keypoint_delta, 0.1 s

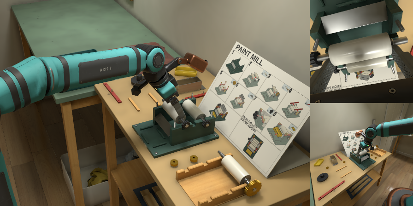R 69 723 1088, 39 90 19, -43 0 90, 100. Camera 844, 0 55 84, 100 -1 0

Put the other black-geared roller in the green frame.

R499517499497499509506499491
